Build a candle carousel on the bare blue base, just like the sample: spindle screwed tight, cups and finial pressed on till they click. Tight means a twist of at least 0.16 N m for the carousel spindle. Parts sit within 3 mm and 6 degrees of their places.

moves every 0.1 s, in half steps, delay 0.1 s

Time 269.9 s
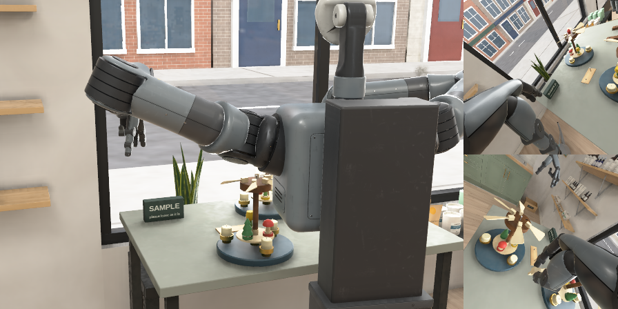C514 R544606663501600499400501500000t516533623i524556625m506545563r486543557e649547631 L432588631500600499492499400096t517510623i529397624m506397624r487460566e445532520

R395464452498446501500
R397468451501450502500
R401476450501456502500
R408486449500464503500e405506525
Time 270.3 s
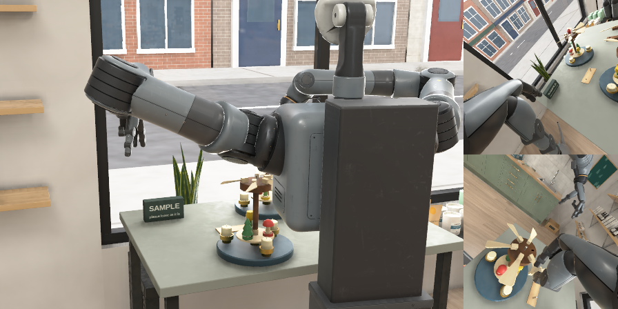C514 R521599652501600499407501463000t516533623i524556625m506545563r486543557e628549641 L432588631500600499492499400096t517510623i529397624m506397624r487460566e445532520

R427502458500472503500
R448518469501482502500
R472524484501490502500
R491520495500494500500
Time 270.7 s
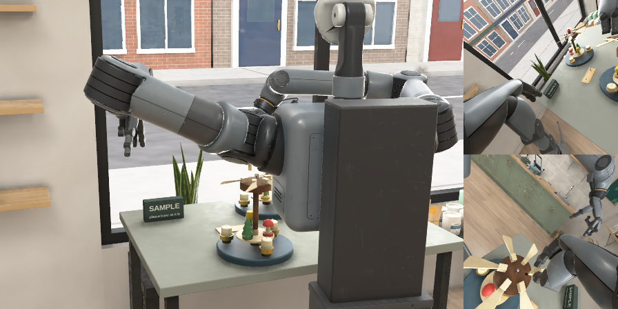C514 R509601645500600500414500449000t516533623i524556625m506545563r486543557e615551643 L432588630501600499492499400096t517510623i529397624m506397624r487460566e445532520

R500512500
R500506500
R500504500501500502500
hold
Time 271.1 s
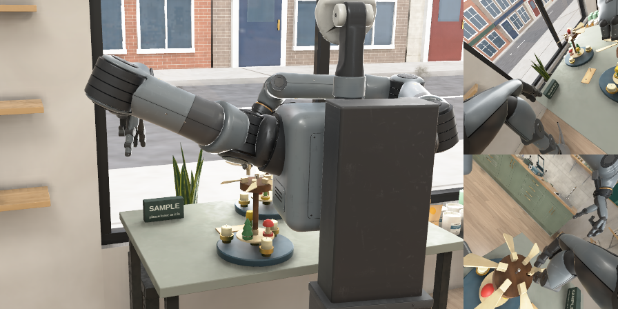C514 R509604645500600500415500448000t516533623i524556625m506545563r486543557e614552643 L432588631501600499492499400096t517510623i529397624m506397624r487460566e445532520

R500500500
Rt503508498
hold
hold
R500500500498502504500
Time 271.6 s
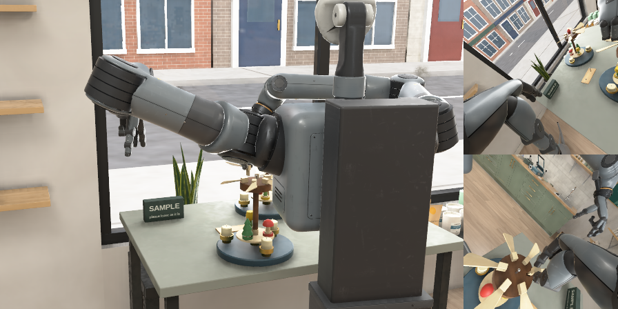C514 R509604645500600500415500448000t516533623i524556625m506545563r486543557e614552643 L432588631501600499492499400096t517510623i529397624m506397624r487460566e445532520

R501502502497510510500
R504506502497512510500
R504510502
R500510500
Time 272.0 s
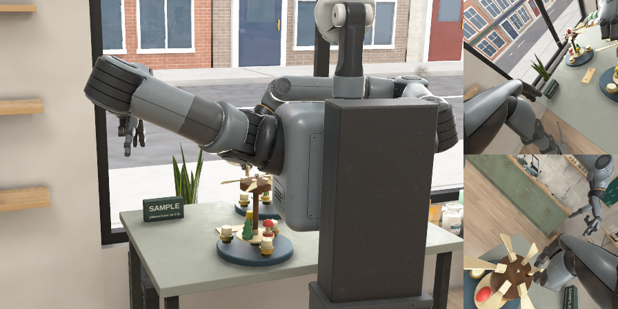C514 R509605645494600498412494453000t516533623i524556625m506545563r486543557e618554643 L432588631501600499492499400096t517510623i529397624m506397624r487460566e445532520

R498512501498500501500
R500512500
R500510500
R502510499
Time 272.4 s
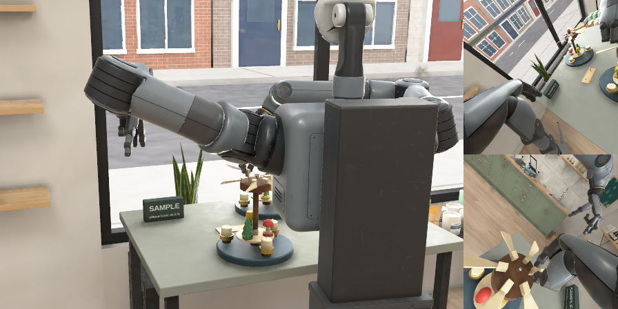C514 R508607645494600498412494453000t516533623i524556625m506545563r486543557e618555643 L432588631501600499492499400096t517510623i529397624m506397624r487460566e445532520

R502510499e502494499
R500510500e502494499
R498510501e500504500
R500512500
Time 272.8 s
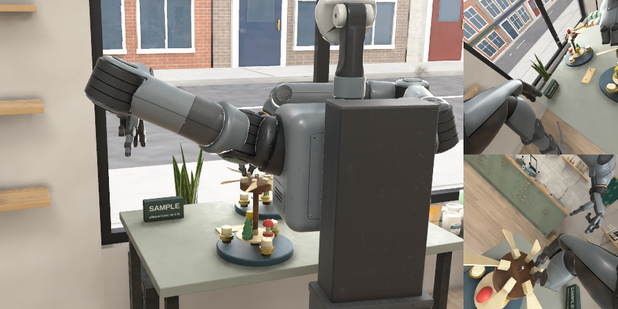C514 R509609645494600498412494453000t516533623i524556625m506545563r486543557e618555643 L432588630501600499492499400096t517510623i529397624m506397624r487460566e445532520

hold
hold
hold
hold
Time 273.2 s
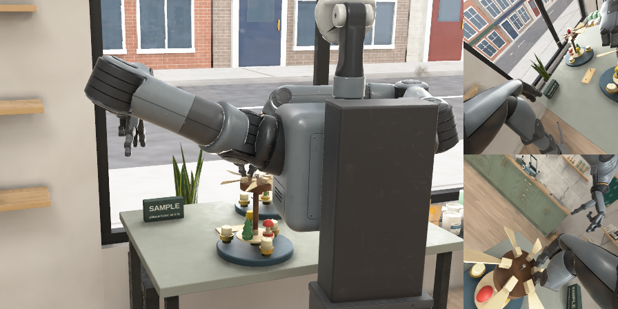C514 R509610645494600498412494453000t516533623i524556625m506545563r486543557e618556643 L432588631501600499492499400096t517510623i529397624m506397624r487460566e445532520

Ri499493497
Rt501503499i500497499
Rt500499500i500501500
Ri500501500
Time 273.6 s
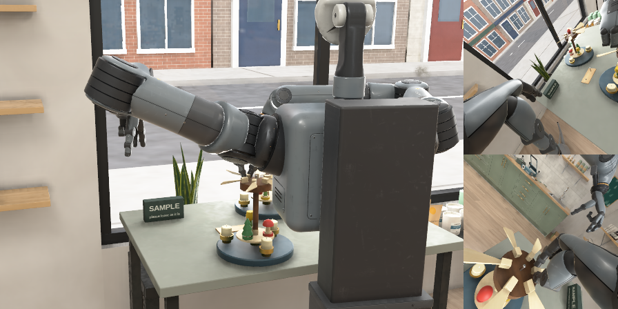C514 R509610645494600498412494453002t516533623i524557625m506545563r486543557e618556643 L432588631501600499492499400096t517510623i529397624m506397624r487460566e445532520

Rt500498500i500502500
Rt500498500i500502500
Rt500496500i500504500
R500500500t501495500i501507500m500499505r500498504
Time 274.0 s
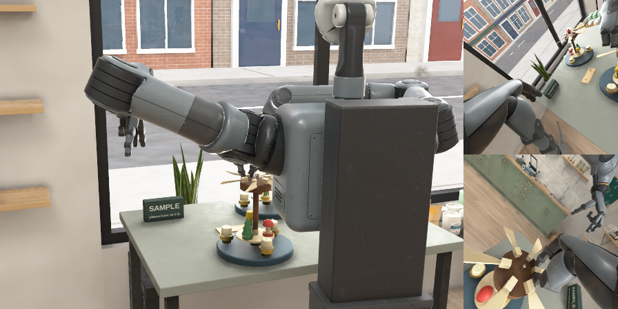C514 R509610645494600498412494453006t516530623i525559625m506545563r486543557e618556643 L432588630501600499492499400096t517510623i529397624m506397624r487460566e445532520

Rt501497500m500500506r500499505
Rm500500506r500499505
Rm500500506r500499505
Rm500500505r500499505
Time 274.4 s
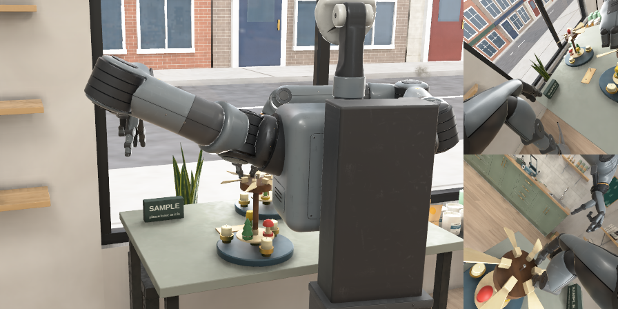C514 R509610645494600498412494453011t517527623i525565625m506544571r487541563e618556643 L432588630501600499492499400096t517510623i529397624m506397624r487460566e445532520

Rm500500504
hold
Rr500500501
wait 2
R500494500
R500486500
